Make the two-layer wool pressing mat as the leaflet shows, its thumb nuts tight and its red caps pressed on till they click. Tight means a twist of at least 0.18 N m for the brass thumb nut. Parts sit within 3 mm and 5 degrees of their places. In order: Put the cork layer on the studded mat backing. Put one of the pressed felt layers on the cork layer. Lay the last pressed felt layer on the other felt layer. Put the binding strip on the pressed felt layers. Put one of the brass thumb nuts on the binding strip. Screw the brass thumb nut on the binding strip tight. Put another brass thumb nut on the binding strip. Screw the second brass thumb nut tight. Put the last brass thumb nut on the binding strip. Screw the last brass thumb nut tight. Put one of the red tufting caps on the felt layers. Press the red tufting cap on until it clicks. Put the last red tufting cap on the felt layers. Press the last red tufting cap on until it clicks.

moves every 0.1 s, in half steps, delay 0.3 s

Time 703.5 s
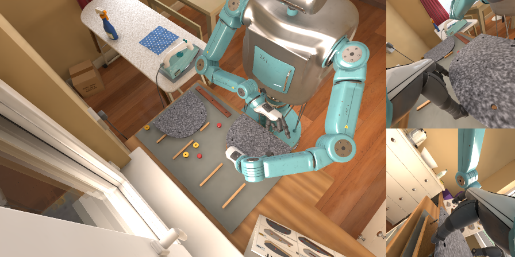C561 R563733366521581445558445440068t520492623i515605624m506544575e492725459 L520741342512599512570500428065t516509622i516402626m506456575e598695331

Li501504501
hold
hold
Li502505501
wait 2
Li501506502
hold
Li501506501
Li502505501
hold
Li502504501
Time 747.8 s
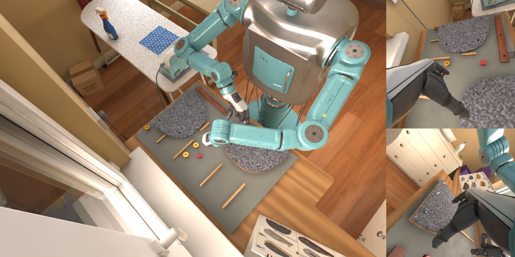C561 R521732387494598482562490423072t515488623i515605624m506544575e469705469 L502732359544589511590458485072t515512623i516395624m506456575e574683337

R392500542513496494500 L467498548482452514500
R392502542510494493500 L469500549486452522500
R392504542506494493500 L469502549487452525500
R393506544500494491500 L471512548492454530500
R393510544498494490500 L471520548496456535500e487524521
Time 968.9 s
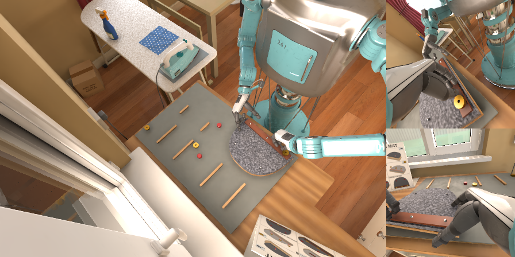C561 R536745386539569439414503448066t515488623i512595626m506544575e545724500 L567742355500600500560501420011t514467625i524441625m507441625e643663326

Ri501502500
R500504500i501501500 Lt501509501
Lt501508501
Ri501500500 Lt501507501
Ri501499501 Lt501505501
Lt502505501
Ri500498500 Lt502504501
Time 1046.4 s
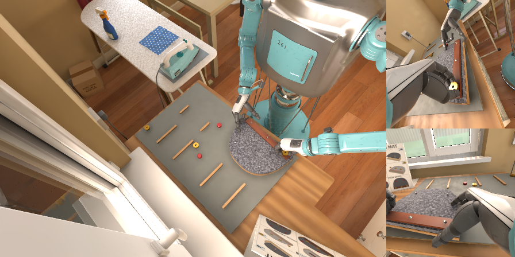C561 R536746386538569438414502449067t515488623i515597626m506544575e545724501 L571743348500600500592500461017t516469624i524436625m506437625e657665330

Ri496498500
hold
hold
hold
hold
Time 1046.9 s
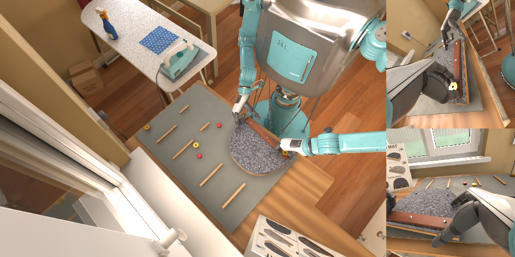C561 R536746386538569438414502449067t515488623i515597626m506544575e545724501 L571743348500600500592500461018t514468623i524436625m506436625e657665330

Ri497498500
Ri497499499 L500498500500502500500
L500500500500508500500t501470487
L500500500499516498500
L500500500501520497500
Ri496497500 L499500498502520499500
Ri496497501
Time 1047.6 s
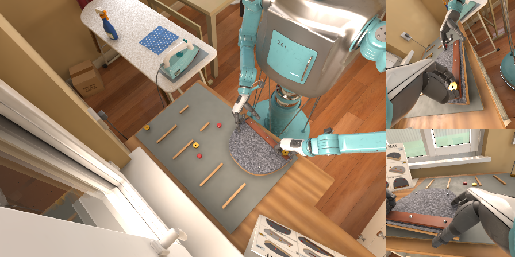C561 R536746386538569438414502449068t515488623i516598625m506544575e545724501 L571743348500600500591500458018t514468623i524436625m506436625e656665330

Ri496496501 L498500501500506500500
Ri496495501
hold
hold
Ri496496500
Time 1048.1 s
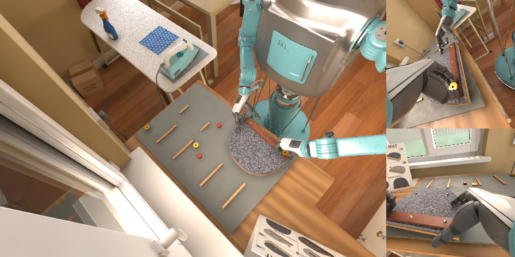C561 R536746386538569438414502449068t515488623i516598626m506544575e545724501 L571743348500600500586500448018t514469623i524436625m506436625e655665329

Ri496497500
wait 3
Ri496498500
hold
Lt502470487
Ri496498499
Ri496499499
hold
Ri496498500 L500500500500508500500
Ri496497500 L500500500500516500500
L500500500500520500500
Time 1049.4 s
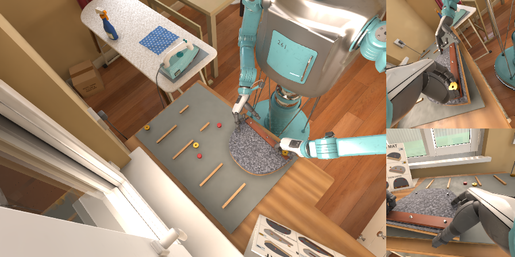C561 R536746386538569438414502449068t515488623i516598625m506544575e545724501 L571743348500600500586500448018t515469623i524436625m506436625e654665329

Ri496496500 L500500500500518500500
Ri496495501 L500500500499512498500
hold
Ri496494501 L500500500500502500500
hold
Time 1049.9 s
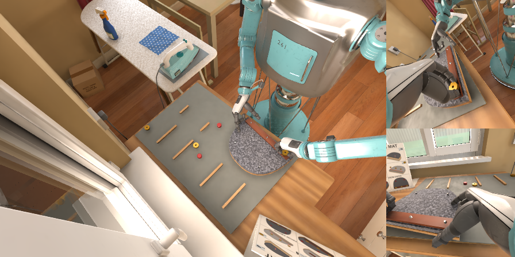C561 R536746386538569438414502449068t515488623i516598625m506544575e545724501 L571743348500600500578500438018t516469624i524436625m506436625e653666329

hold
Ri496495500
hold
Ri496496500
hold
hold
Ri496495500
hold
hold
Ri496494501
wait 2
Ri496494501 L499500498500508500500
L499500498500516500500
L499500498500520500500
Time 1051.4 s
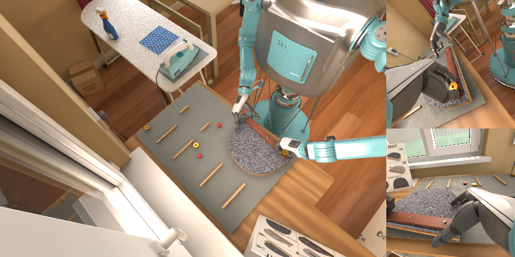C561 R536746386538569438414502449067t515488623i516596626m506544575e545724501 L571743348500600500578500437018t516469624i524436625m506436625e653666329

Ri496495500 L498500501500520500500
Ri496497500
Ri496498499
hold
Ri496499499
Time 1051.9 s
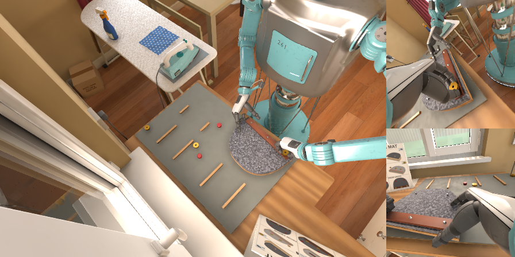C561 R536746386538569438414502449066t515488623i516595627m506544575e545724501 L571743348500600500570500428018t517469624i524436625m506437625e651667329

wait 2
Ri496497500
Lt498470487i497516494m499513494
Ri496496501
hold
Ri496495500 L499500498500502500500
Ri496496500
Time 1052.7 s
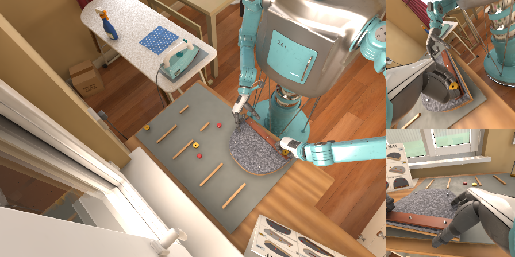C561 R536746386538569438414502449067t515488623i516597626m506544575e545724501 L571743348500600500569500427018t516469624i524436625m506437624e650667328

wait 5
Ri496497500
hold
hold
Ri495498500 Lt497470487
hold
hold
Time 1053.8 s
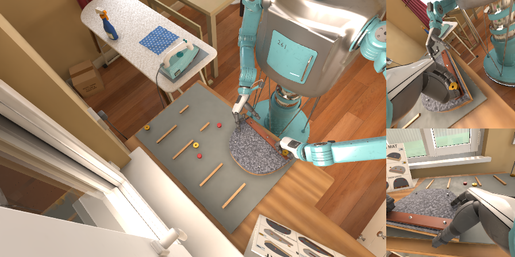C561 R536746386538569438414502449067t515488623i516596626m506544575e545724501 L571743348500600500568500427017t516469624i523436625m505437624e650667328

hold
Ri496499499
hold
Ri496500499
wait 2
Ri496498500
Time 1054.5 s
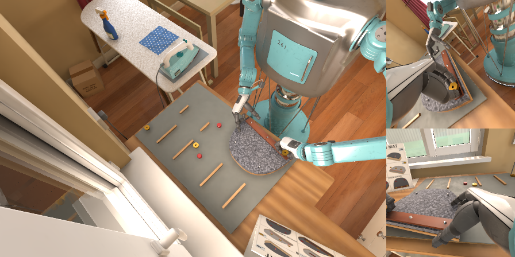C561 R536746386538569438414502449067t515488623i515597626m506544575e545724501 L571743348500600500568500427017t515469624i523436625m505436625e650667328

hold
hold
Ri496497500
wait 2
Ri496497500 L500498500499506498500
L498498501500512500500
Ri496496500 L498500501500514500500
L500500500500514500500
L500498500500512500500
Ri496496501
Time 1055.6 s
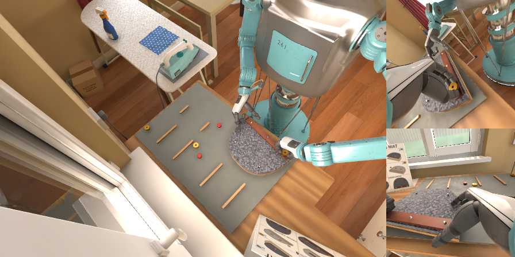C561 R536746386538569438414502449067t515488623i515597626m506544575e545724501 L571743348500600500566500425018t515469624i523436625m505436625e649667328

Ri496495501
hold
hold
Ri496497500
hold
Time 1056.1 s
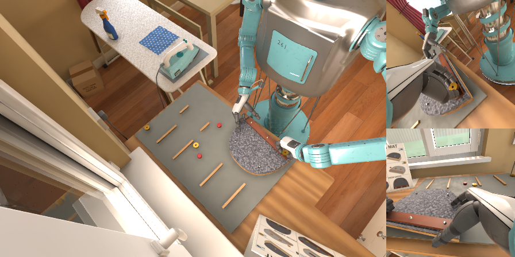C561 R536746386538569438414502449067t515488623i515596626m506544575e545724501 L571743348500600500560500420018t514469624i523436625m505436625e648668328

Ri496498500
Ri496499499
hold
Ri496500499
hold
Ri496499500
Ri496498500
hold
hold
hold
hold
Ri497498500
hold
hold
hold
hold
hold
Ri496497500
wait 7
Ri496497500
hold
hold
L498500501500510500500
L498498501500516500500
Ri496496500 L497498499502520499500
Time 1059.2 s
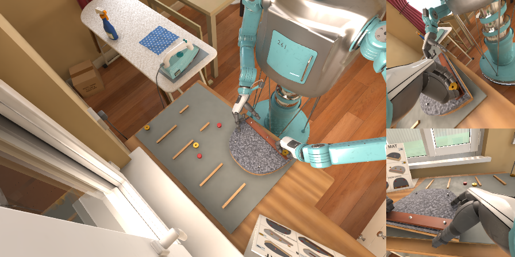C561 R536746386538569438414502449067t515488623i516597626m506544575e545724501 L571743348500600500560500420018t514469624i523436625m505436625e648668328

L499498498502520499500
hold
hold
hold
Ri496496500 Lt497471487i498517493
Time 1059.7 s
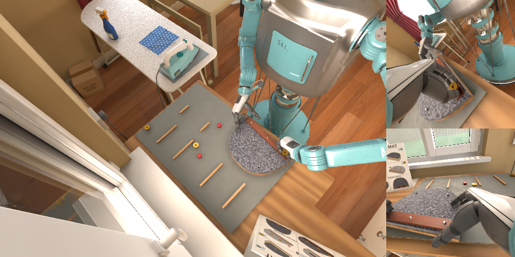C561 R536746386538569438414502449067t515488623i516596626m506544575e545724501 L571743348500600501549501413018t515469624i523436625m505436625e645669328

Ri496495501
hold
hold
hold
hold
Ri495497500
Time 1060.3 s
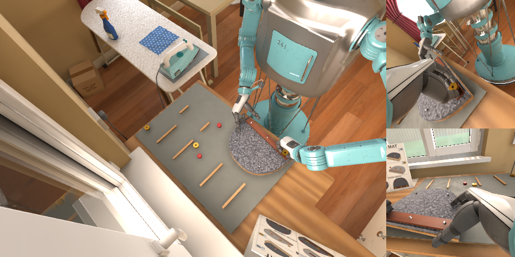C561 R536746386538569438414502449067t515488623i516596626m506544575e545724501 L571743348500600501549501413017t514469623i524437624m505436625e645669328

Ri495498499
hold
Ri495499499
L498498501500504500500
L500498500500512500500
Ri496498500 L500498500500518500500
Ri496497500 L500500500499520498500
L498498501499520498500e481496497
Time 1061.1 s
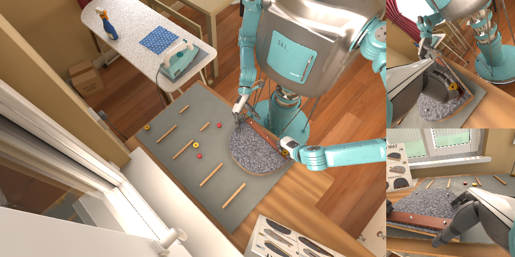C561 R536746386538569438414502449067t515488623i515597626m506544575e545724501 L571743348500600501548501412017t514469624i524437624m505436625e645669328

hold
hold
Ri496497500 L501500502500502500500
hold
hold
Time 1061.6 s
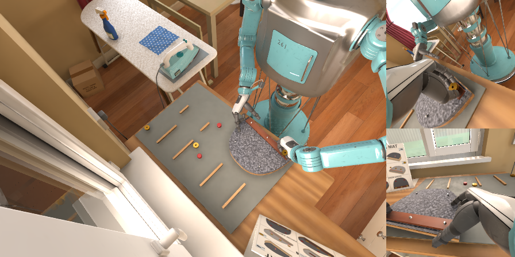C561 R536746386538569438414502449067t515488623i515597626m506544575e545724501 L571743348500600500536500407017t514469624i524437624m505436625e641669327

Ri497496500 Lt499470487m501513495
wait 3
Ri496495501
hold
Ri497494501
hold
Ri497495500
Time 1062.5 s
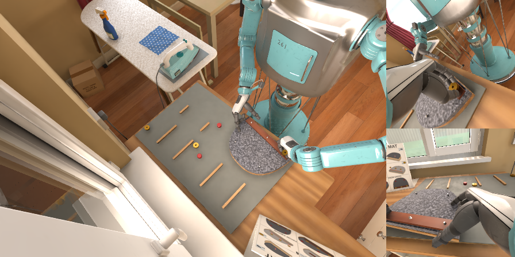C561 R536746386538569438414502449067t515488623i516596626m506544575e545724501 L571743348500600500536500407018t514469624i524437624m506436625e641669327

Ri496496500
hold
hold
Ri496497500
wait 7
Ri496498500
hold
Lt500470487
hold
hold
Ri495499499
hold
hold
hold
L499498498500510500500
L499498498500518500500
Ri496497500 L500500500500520500500
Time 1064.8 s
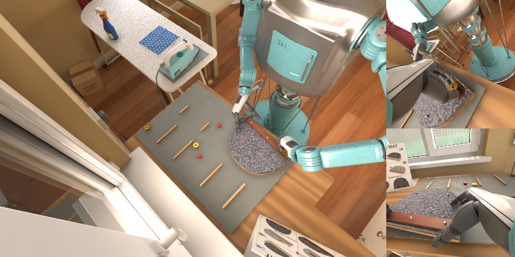C561 R536746386538569438414502449067t515488623i516596626m506544575e545724501 L571743348500600500536500407018t515469624i524437624m506436625e641669327

L500498500500518500500
L500498500500514500500
Ri496496500
hold
Ri496496501
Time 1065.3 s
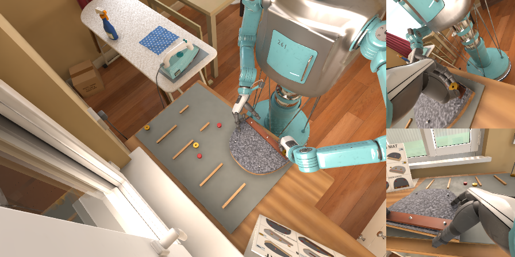C561 R536746386538569438414502449067t515488623i516596626m506544575e545724501 L571743348500600500524500403018t516469624i524436624m506436625e639669327

hold
Ri496495500
Ri496496500
Ri496497500
hold
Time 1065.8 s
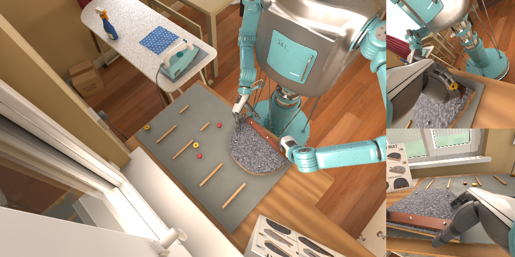C561 R536746386538569438414502449066t515488623i516595626m506544575e545724501 L571743348500600500523500403018t516469624i524436624m506437625e638669327

hold
Ri496498500
hold
Ri496499499
Ri496500499
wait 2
L500500500500510500500
L500500500500518500500t497470487
L500498500499520498500
